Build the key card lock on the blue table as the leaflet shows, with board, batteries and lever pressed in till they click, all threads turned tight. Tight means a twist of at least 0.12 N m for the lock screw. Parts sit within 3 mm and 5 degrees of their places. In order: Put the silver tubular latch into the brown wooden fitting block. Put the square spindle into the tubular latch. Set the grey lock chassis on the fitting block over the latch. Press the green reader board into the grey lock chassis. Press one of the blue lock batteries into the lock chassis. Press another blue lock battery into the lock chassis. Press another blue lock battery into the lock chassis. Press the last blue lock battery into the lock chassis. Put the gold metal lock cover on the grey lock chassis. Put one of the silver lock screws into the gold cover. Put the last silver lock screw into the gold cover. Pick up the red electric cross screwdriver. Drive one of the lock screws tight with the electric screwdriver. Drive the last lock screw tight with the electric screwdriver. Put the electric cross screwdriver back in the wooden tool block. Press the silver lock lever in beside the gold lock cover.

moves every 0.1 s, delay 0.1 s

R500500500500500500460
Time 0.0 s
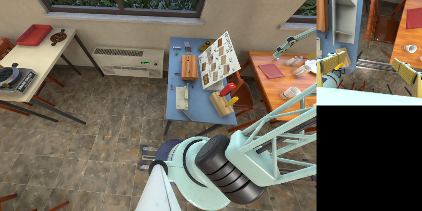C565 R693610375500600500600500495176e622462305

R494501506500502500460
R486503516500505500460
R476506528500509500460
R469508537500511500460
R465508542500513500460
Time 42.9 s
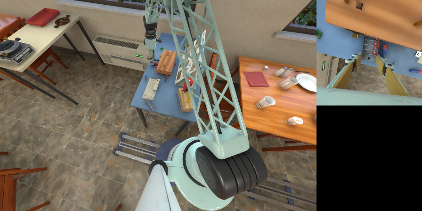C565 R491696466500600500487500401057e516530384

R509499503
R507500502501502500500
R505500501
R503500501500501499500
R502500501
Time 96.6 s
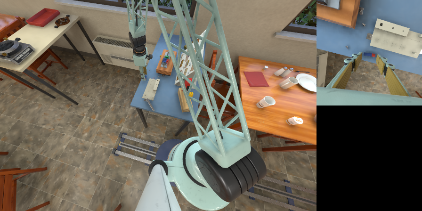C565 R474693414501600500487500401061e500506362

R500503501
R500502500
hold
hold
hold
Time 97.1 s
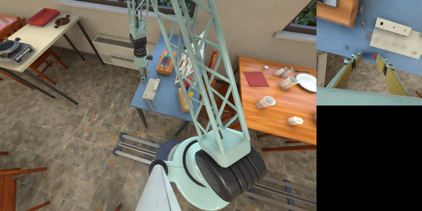C565 R474695414500600500487500401061e499507363

R500500500500500500479
hold
hold
hold
hold
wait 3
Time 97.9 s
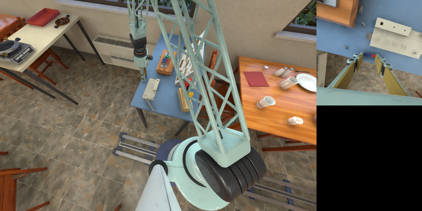C565 R474695414500600500487500401049e499507363

R500493500
R500482500
R507472504500494500500
R519469512500483500500
R531472518499473500500
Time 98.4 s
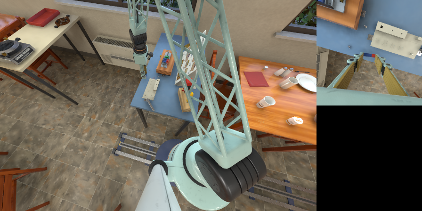C565 R475687415500600501493501400049e502502360

R537477521499467500500
R540482522499465499500
R540484523500465499500
R540484523500465499500
R539483522501465499500
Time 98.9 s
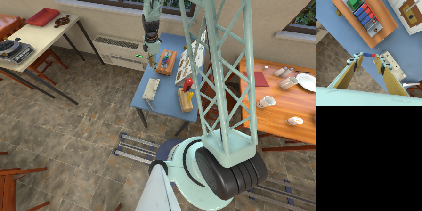C565 R495675426499600499551500414049e517496361

R540484522501464499500
R540486522501464499500
R540489523500464499500
R532497518500471499500
R519506511501483499500
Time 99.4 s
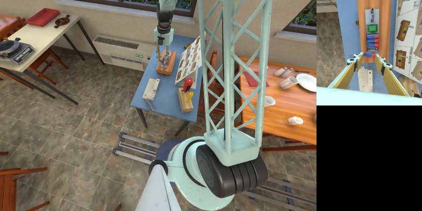C565 R517668439499600498594501467049e534494365

R508510505501492498500
R503508502
R501503501501498499500
hold
R500500500
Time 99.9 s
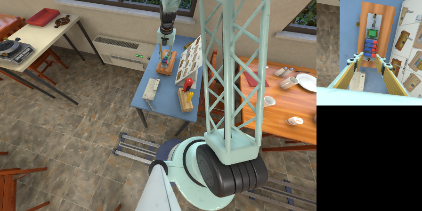C565 R519672440500600499597500475049e534496367

hold
hold
hold
R500505500500501500500
R500510500
R500512500
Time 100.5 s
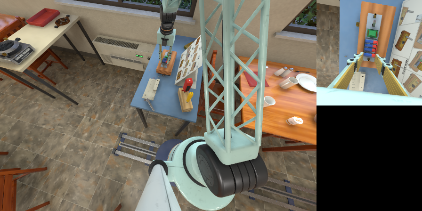C565 R519674440500600500596500474049e534497368

R500509499
R500505499
hold
R500501500
hold
R500501500500500500510
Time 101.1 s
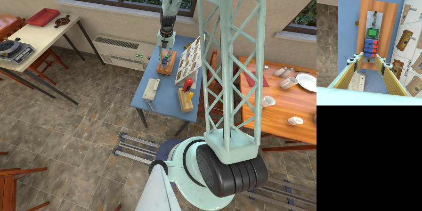C565 R519676440500600500596500474049e534499369

R500500500500500500506
hold
hold
hold
R500495500
R500491500
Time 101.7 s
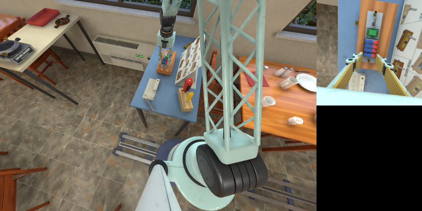C565 R519676440500600500596500474055e534499369

hold
R500498500
hold
hold
R500500500500500500473
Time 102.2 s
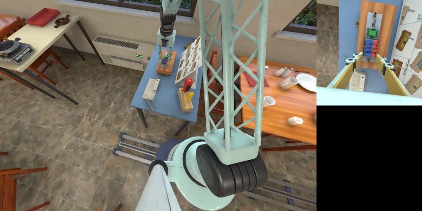C565 R519674440500600500596500474055e534497368

hold
hold
hold
hold
hold
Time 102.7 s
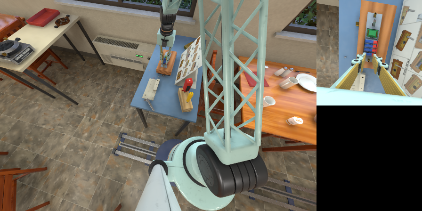C565 R519674440500600500596500474028e534497368

hold
R500504501
R501508502
R501510502
R501510500
R500511500
R500512500
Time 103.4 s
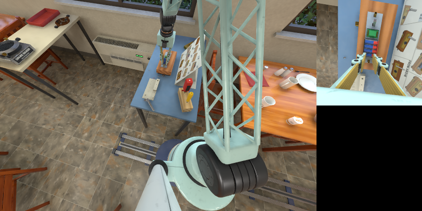C565 R520676441500600500596500474028e534499369

R500513500
R500514500
hold
hold
R501502500499500500540
R501489500500500500540
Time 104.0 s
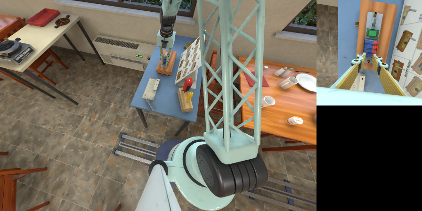C565 R520676441500600500597500474028e534499369

R500470500501502500540
R501455501501504500540
R509454510502507499540
R518461520502509499500
R528474531502509499500
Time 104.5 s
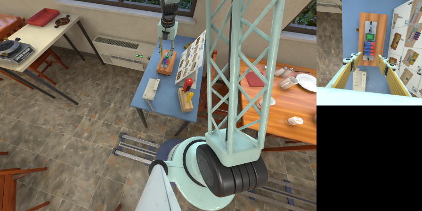C565 R522659443501600503594500467074e536490361

R535486540503509499500
R539497544503509498500
R540499543503509498500
R539501543504508498500
R540501544504508497500
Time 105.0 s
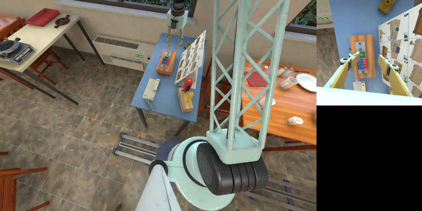C565 R540653464503600506588500452078e546493366

R539501544504508497500
R540501544504509497500
R540502543505509497500
R540501543505508497500
R539501544505508497500
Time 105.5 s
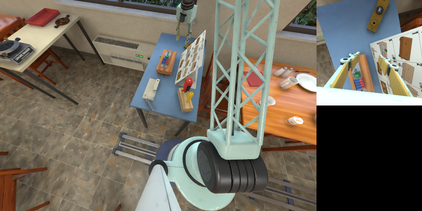C565 R560653486508599509579500439078e555506377

R540501544504508497500
R540501544504508497500
R540501544505508496500
R540502544505508496500
R538503543505508496500
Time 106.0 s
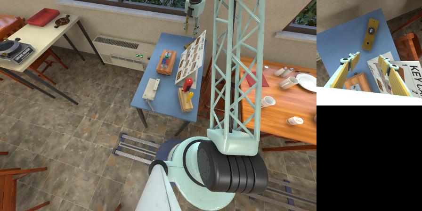C565 R582653511513598512569499427078e566529390

R537508540504508496500
R533513537504507497500
R526526531504505497500
R519541522503503497500
R511552512503502497500
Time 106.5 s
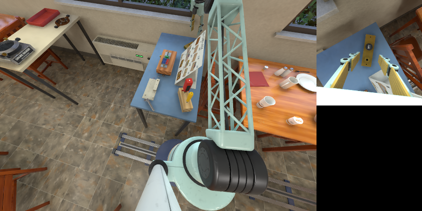C565 R597663527518598512560499420078e573560401

R505554506
R501543502
R499530502
R500517501
R500508500
